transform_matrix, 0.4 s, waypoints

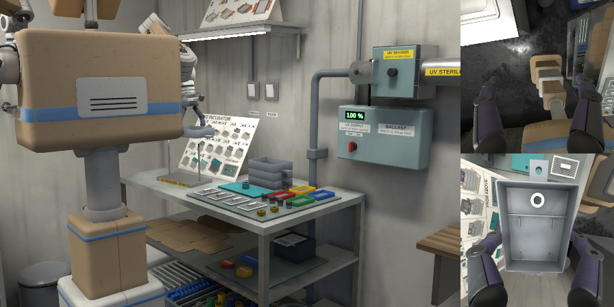R 352 -512 232, -15 -3 -99, -20 98 0, 103, tips 0 -62 146, 0 57 146. L 431 124 398, 1 0 -100, -1 -100 0, 126, tips 0 75 146, 0 -74 147. Base. Camera -1223 432 458, 80 -58 -18, -59 -81 -1
right matrix: -0.968 -0.202 -0.147 0.352 -0.199 0.979 -0.032 -0.512 0.150 -0.001 -0.989 0.232; gripper: 0.103; thumb: 0.000 -0.062 0.146; index: 0.000 0.057 0.146
left matrix: 1.000 -0.011 0.006 0.431 -0.011 -1.000 -0.003 0.124 0.006 0.003 -1.000 0.398; gripper: 0.126; thumb: 0.000 0.075 0.146; index: 0.000 -0.074 0.147
base: 0.000 0.000 0.000

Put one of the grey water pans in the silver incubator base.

right matrix: -0.966 -0.220 -0.140 0.412 -0.218 0.976 -0.027 -0.497 0.142 0.004 -0.990 0.215; gripper: 0.088; thumb: 0.000 -0.027 0.146; index: 0.000 0.004 0.138
left matrix: 1.000 -0.010 0.003 0.431 -0.010 -1.000 -0.004 0.124 0.003 0.004 -1.000 0.398
base: 0.000 0.000 0.001
